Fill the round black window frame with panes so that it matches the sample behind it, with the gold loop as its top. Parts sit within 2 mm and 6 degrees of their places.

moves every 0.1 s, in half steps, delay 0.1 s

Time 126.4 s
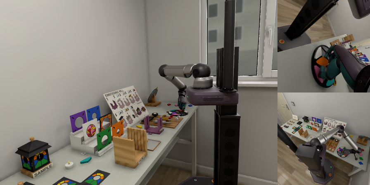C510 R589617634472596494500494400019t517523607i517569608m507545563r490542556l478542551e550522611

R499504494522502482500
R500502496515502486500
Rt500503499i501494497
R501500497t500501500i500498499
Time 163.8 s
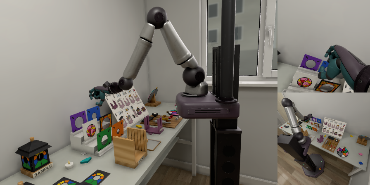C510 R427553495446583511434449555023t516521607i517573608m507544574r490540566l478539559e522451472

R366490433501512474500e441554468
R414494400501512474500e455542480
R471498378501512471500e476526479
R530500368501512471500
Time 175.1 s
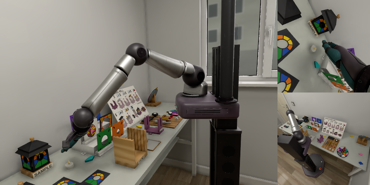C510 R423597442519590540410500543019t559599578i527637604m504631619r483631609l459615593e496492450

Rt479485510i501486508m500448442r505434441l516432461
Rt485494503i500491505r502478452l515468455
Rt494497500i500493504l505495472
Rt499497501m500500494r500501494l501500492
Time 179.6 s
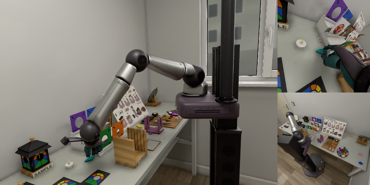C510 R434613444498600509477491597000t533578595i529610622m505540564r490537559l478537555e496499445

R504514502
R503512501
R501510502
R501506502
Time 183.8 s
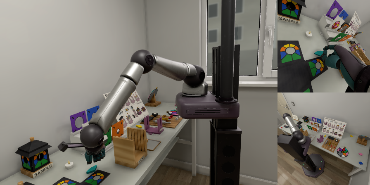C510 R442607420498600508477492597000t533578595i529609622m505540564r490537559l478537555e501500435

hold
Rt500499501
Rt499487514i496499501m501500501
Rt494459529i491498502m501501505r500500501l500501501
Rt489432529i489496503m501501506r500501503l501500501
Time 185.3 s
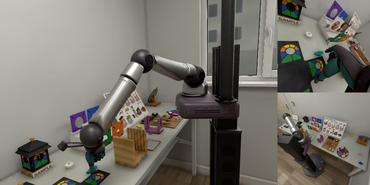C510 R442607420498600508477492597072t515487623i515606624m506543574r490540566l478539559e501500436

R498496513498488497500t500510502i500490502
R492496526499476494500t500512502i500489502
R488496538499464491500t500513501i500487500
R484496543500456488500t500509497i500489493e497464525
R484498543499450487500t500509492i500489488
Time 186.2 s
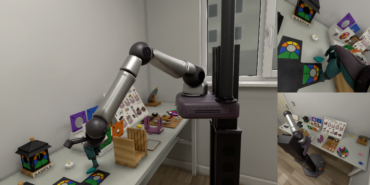C510 R439607429505600508444496583032t516514611i516577609m506543574r490540566l478539559e500491443

R490518530504448488500t500502498i500497499m500501500r500501500
R495530522504452488500t500502498i500498499m500500501r500501500
R497534514504458491500i500497499m500500501r500500501e493510504
R500528507503472493500t500501499i500499500
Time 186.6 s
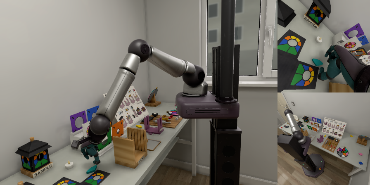C510 R437609434509599512424499565026t516518607i516574608m506544574r490541566l478539559e499489447

R500516504501484497500t500502499i500497499m500500499r500500499l501501499
Rt500501500i500499500r500500499l501501500
Rt500501500i500498500
Ri500501500r500500501l500500501
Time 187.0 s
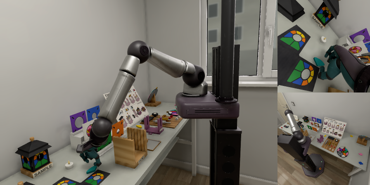C510 R436612435510598514416500555022t516521606i517572607m506544574r490541566l479539559e498490447

Ri500501500
hold
R503498501
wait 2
R501512502
R500528500
R500538500
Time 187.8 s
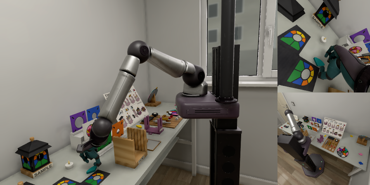C510 R436613435510599514416500555022t516521606i517573607m506544574r490540566l479539560e498490447

R500540500501500502500
R501530502
R501520502
hold
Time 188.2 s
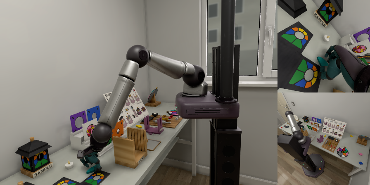C510 R436619435510598515416500555022t516521606i517573607m506544574r490540566l479539560e497495445

R504504502500500500500
hold
Rt501505500i500495500
hold
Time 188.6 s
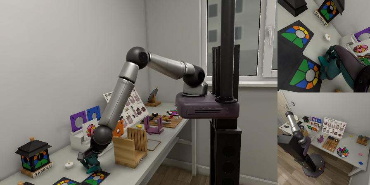C510 R436620435509598515416500555022t516521606i517573607m506544574r490540566l479539560e497496445

Ri501495500
Ri500495500
Rt500501500i500495500
Rt500499500i500499500
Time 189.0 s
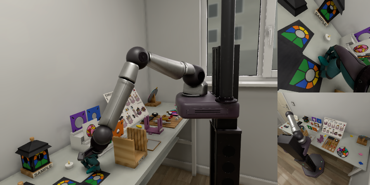C510 R436620435509598515416500555014t517526606i517566608m506543574r490540566l479539560e497496445

Rt500500499i500499499r500500499l500500499
Rt500503498i500497498m500500497r500500497l500500497
Rt501505498i501496498l501500497
Rm500500497r500500497
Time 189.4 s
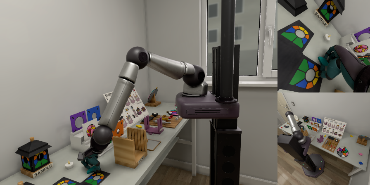C510 R436620435509598515416500555014t517526606i517566607m506544572r490540564l479539558e497496445

Rt500505499i501493498m500500497r500500497l501501498
Rm500500497r500500497l500500498
Rm500500497r500500497l500500498
Rt500505498m500500497r500500497l500500498
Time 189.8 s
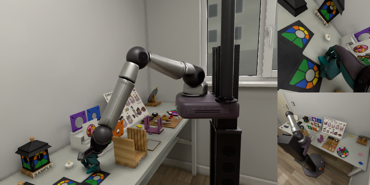C510 R436620435509598515416500555013t517526607i517566608m506544568r490540561l479540555e497496445

hold
R501496502m500500497r500501497l500501498
R503482501
R503462501500502500500
R504430502497510499500m500501498r499501499l500501499
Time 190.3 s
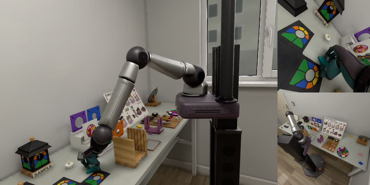C510 R436620435510598515416500555013t517526607i517566608m506544564r490541557l479541552e497496445

R503406505496522498500e514440524
R502388508493536497500
R505382509491544496500r500501499
R506380510489550497500
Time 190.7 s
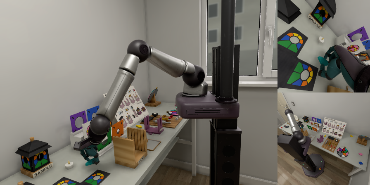C510 R436608435511599512421501562014t517526607i517566608m506545563r490542557l478542552e499487448

R511380514489552497500
R513382518489552497500
R517382520489552497500e526440536
R521384527488552500500
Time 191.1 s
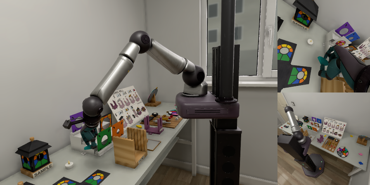C510 R437590437514599503440506580014t517526607i517566608m506545562r490543556l478542551e501477455

R526386531488552500500
R532392541489552502500
R539398549489552502500
R549410562489552502500
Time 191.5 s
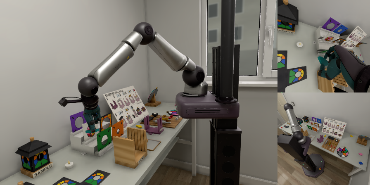C510 R440573440514599493464511593014t517526607i517566608m506545562r490543556l478542551e506468461

R561426573489552502500
R568450582489552504500e555438549
R573470589489552504500e557444545
R577486593490554506500
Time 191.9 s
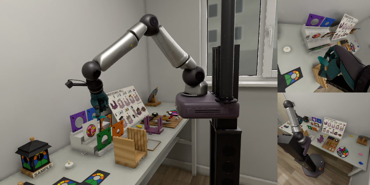C510 R448561450509598484491517598014t517526607i517566608m506545562r490543556l478542551e514457469

R578494595491554505500
R581496596491554505500
R581498596492552507500
R580498594492552507500
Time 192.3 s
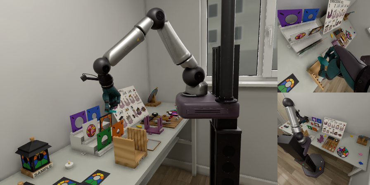C510 R459559464500597478518522596014t517526607i517566608m506545562r490543556l478542551e523450476

R580498594494552509500
R580498594494552509500
R580500594494552509500
R582500593495552510500
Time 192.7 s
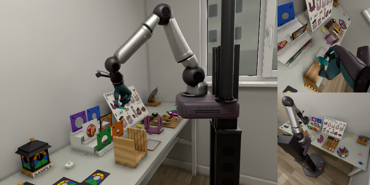C510 R470559478489596475542527587014t517526607i517566608m506545562r490543556l478542551e532444482

R580500594496552509500
R581498591496554509500
R581498591496554509500
R581500591497554511500e559482525
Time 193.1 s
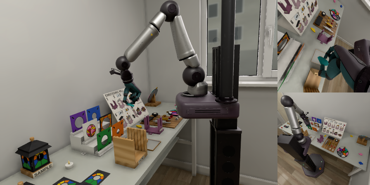C510 R482559492478595477562532571014t517526607i517566608m506545562r490543556l478542551e542440486

R581500591499552510500e560484529
R580500590499552510500e559488528
R580500590502552511500e558490523
R580500590502552511500e554492516
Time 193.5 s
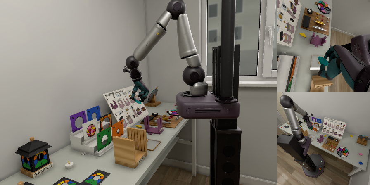C510 R493559506467593484578537551014t517526607i517566608m506545562r490543556l478542551e551438490

R580500590502552511500e551492511
R580500590502552511500e546494507
R579500588502552511500e541496506
R579500588503554510500e535496504
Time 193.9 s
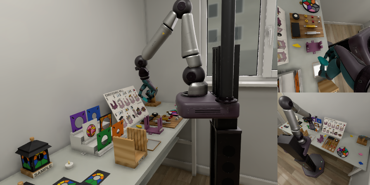C510 R505559520458591495587541528014t517526607i517566608m506545562r490543556l478542551e559436492

R578500586503554510500e528498504
R576500587505554509500e524498504
R576500587505552509500e518500506
R576500587507552508500e512500509
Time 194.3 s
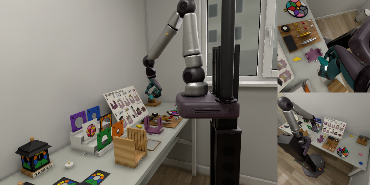C510 R516559534454588509589546504014t517526607i517566608m506545562r490543556l478542551e564436493

R577500589507552508500e510500513
R576500587507554508500
R576500587507554508500
R573504587509554506500
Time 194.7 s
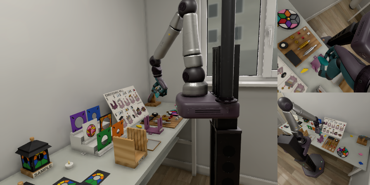C510 R528559548455586524585550481014t517526607i517566608m506545562r490543556l478542551e566436494

R573510587509552506500
R571522586510552505500
R567538581510552505500
R560556572510554505500e490520588
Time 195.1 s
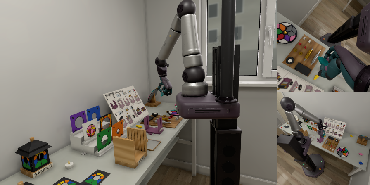C510 R539560562460583539575554461014t517526607i517566608m506545562r490543556l478542551e565437500

R552576560509554504500e492530603
R539592544511554503500e491538613
R526602531511552503500e483548615
R513596518511548503500e477548601
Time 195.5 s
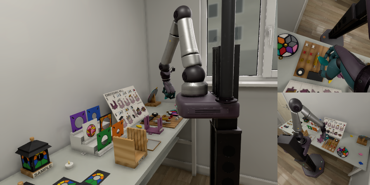C510 R548570573472580553560558445014t517526607i517566608m506545562r490543556l478542551e564441514

R504582507509542504500e472544582
R501554502507530503500
hold
hold
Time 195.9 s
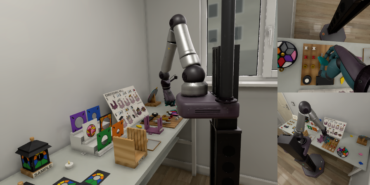C510 R549583576484577562545562436014t517526607i517566608m506545562r490543556l478542551e560447528

hold
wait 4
R501500497
R500500496
hold
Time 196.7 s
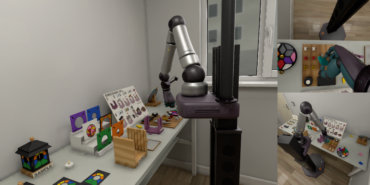C510 R550585576486576563543562434014t517526607i517566608m506545562r490543556l478542551e559448529

hold
hold
hold
B499497500
B496489500
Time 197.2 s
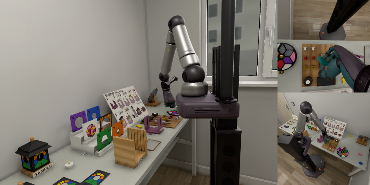C510 R549585575486576563543562435014t517526607i517566608m506545562r490543556l478542551e559448529

B492478500
B488465500
B485454500
B482446500
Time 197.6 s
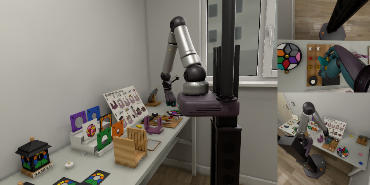C510 R555585584486576563543563435014t517526607i517566608m506545562r490543556l478542551e563448537

B480440500
B478437500
B478436500
B478437500
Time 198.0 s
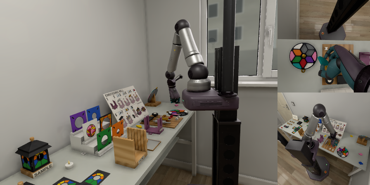C510 R567585608486576563543562435014t517526607i517566608m506545562r490543556l478542551e575448559

B480441500
B482447500
B485455500
B488465500
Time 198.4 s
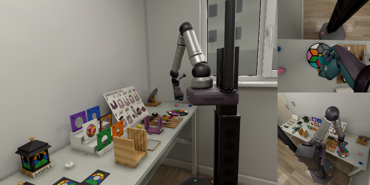C510 R580585630486576563543562434014t517526607i517566608m506545562r490543556l478542551e588448581

B492477500
B497490500
hold
hold
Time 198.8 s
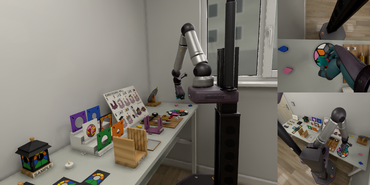C510 R584585638486576563543562434014t517526607i517566608m506545562r490543556l478542551e593448591

hold
hold
hold
hold
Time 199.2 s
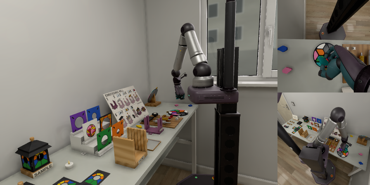C510 R584585637486576563543562434014t517526607i517566608m506545562r490543556l478542551e593448591

hold
R504514484489500497500
R508528467477498493500
R512544453466498490500t499505497l500500499e522532552
R512550446462498488500e526540562
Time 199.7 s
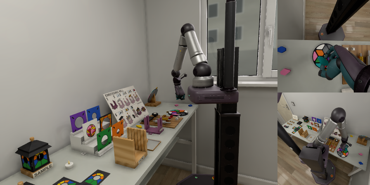C510 R584587635487579560543559432014t517526607i517566608m506545562r490543556l478542551e594449593

R514556442459498490500e524548567
R515556440459500490500e527556572
R515558440457500491500e531562575
R513558441457500491500e527570575
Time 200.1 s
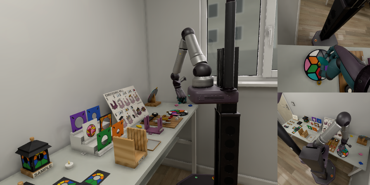C510 R586595626491590543547541422014t517527607i517566608m506545562r490543556l478542551e597456602

R511562449457502491500e526580578
R509568457457502491500e531594582
R506570471458502493500e531604579
R504566484461502493500e524602570
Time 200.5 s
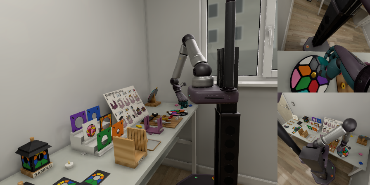C510 R588605618496598521548520415014t517527607i517566608m506545562r490543556l478542551e601467614

R502546492472502496500e515576547
R500526496
R501510497
hold
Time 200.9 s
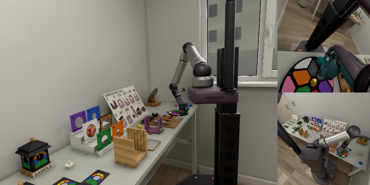C510 R589613615499600504548504412014t517527607i517566608m506545562r490543556l478542551e604480623

hold
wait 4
R503500501503506498500
R502500503505510497500e511504503
R503506505
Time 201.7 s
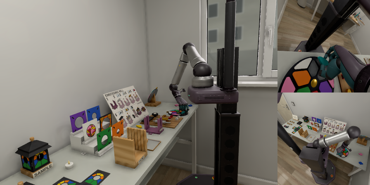C510 R589614615499600504547503412014t517527607i517566608m506545562r490543556l478542551e605481623

R502512503503506498500e520518509
R502516499e513522511
R500518496
R497512495
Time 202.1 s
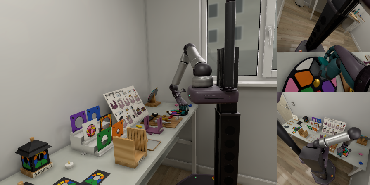C510 R589615616501600505544505410014t517527607i517566608m506545562r490543556l478542551e607483624

R494508494
R491504494498500501500
R493504492498500504500
R496504493493500511500
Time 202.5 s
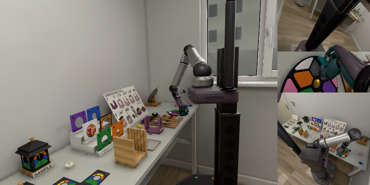C510 R589617615501600506544505410014t517527607i517566608m506545562r490543556l478542551e607484625

R501506497487500517500
R503508501483500522500
R503508501481500523500
R503506501485500518500
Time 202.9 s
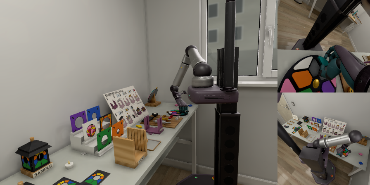C510 R588618615494600500543503410014t517527607i517566608m506545562r490543556l478542551e612487626

Rt500504498i501495498
Rt500501499i500498499
Rt500499500i500501500
Rt500496500i500503500
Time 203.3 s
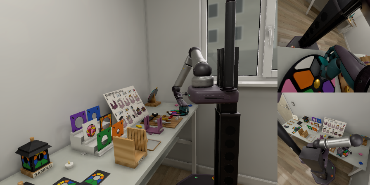C510 R588619615486599494543500410014t517527607i517566608m506545562r490543556l478542551e618490627

Rt499494501i499506500
Rt499495500i499507500m500499505r500500503l501499504
Ri499506500m500498507r500499504l500499503
Rm500499509r500498507l501498505
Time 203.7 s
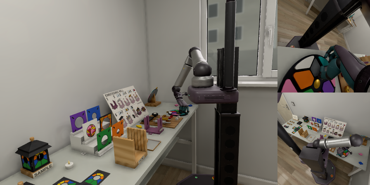C510 R588619615486599494543500410022t516521607i517571608m506544564r490543557l478541551e618490627

Rt501500500i500500499m500500506r500499504l500499503
Rm500501504r500501504
Ri500499500r500500502l500500502
Rr500500502
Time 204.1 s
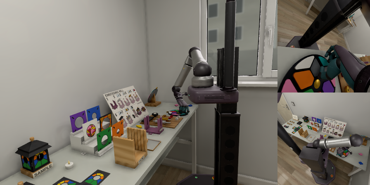C510 R588619615486599494543500410023t517520607i516574607m506543573r490542563l478540556e618490627

Rm500500501
Rr500499501l501500502
Rr500499501
R499496498r500499501
R500482500
R499462503502498499500t499497500i499503500
R500434512511490498500
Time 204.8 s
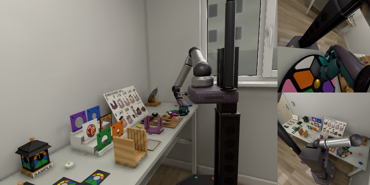C510 R588618615486599494543500410023t517521607i516573608m506544574r490540566l479539559e618489626

R500412523521478497500i500503500
R497410546530470496500
R496420570534464494500
R495446592537462492500
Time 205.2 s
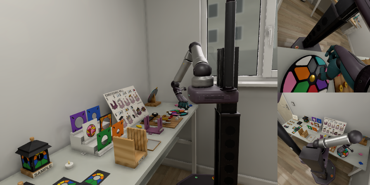C510 R588607618488599501551507414027t516518607i516577608m506544574r490540566l479539559e616478621

R496468605538462489500t500499500
R501486614539462488500
R508494617538462486500
R518498615536464483500
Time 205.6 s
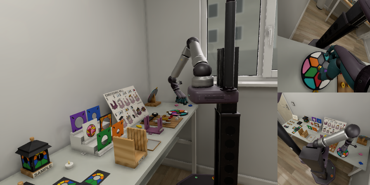C510 R588601634491598518567519428028t516517607i516577608m506544574r490540566l479539559e610471617

R529500613533464480500
R539500612524464478500
R549500608516464476500
R563498604503464475500
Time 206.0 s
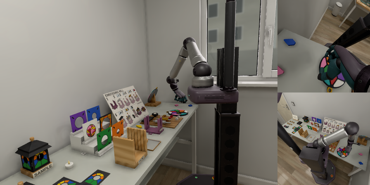C510 R591601652494594533581523447028t516517607i516577608m506544574r490540566l479539559e603471617

R573498598494464475500
R584498592487464478500
R591498585483464480500
R596502578481462484500
